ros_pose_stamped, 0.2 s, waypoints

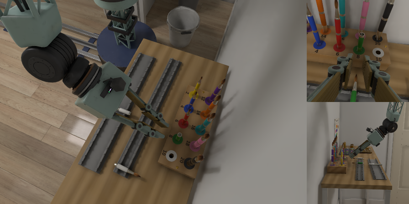R 741 551 882, 2 75 -66, 100 -2 0, 23. Camera 882 595 1427, -36 -15 -92, -37 93 -1
pose: {position: {x: 0.7412, y: 0.5507, z: 0.8822}, orientation: {x: -0.651, y: -0.636, z: -0.297, w: 0.289}}
gripper: {position: 0.0232}

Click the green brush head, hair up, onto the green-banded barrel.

pose: {position: {x: 0.7412, y: 0.5285, z: 0.8892}, orientation: {x: -0.681, y: -0.658, z: -0.232, w: 0.225}}
gripper: {position: 0.0162}
